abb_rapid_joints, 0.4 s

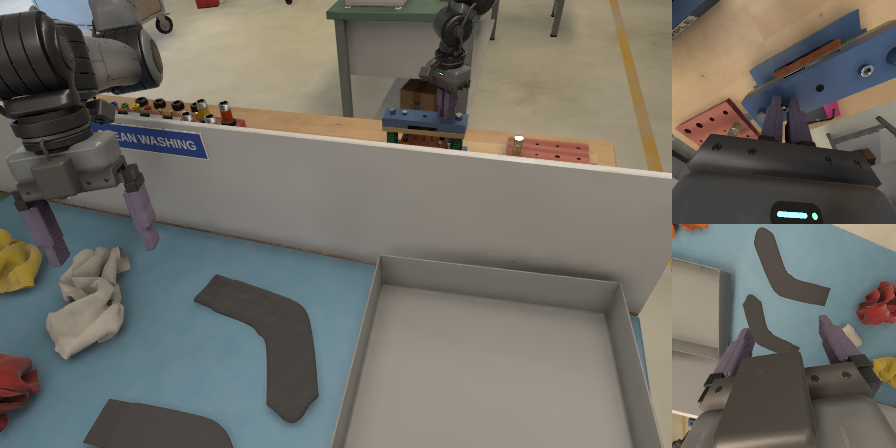R joints 25 -2 -1 92 -6 -103 7, 598 -221 386, 24 0 -97, 0 -100 0, 94. L joints 6 83 -97 118 1 -35 -156, 34 399 155, 0 0 -100, -92 -40 0, 11. Torso joints 784. Base. Camera 1017 15 727, -75 6 -66, 16 98 -9
T_ROB_R: MoveAbsJ [25.0,-1.5,-1.1,91.7,-5.9,-102.8,7.0], vmax, fine, tool0;
T_ROB_R: g_MoveTo 94.0;
T_ROB_L: MoveAbsJ [5.5,83.5,-96.9,118.4,1.4,-34.8,-156.3], vmax, fine, tool0;
T_ROB_L: g_MoveTo 11.2;
Set_torso [784.4];
Set_base [0.0,0.0,0.0];

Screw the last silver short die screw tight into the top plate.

T_ROB_L: MoveAbsJ [5.7,83.4,-97.0,118.3,1.4,-34.9,-166.2], vmax, fine, tool0;
T_ROB_L: g_MoveTo 26.2;
Set_base [0.1,0.1,0.0];
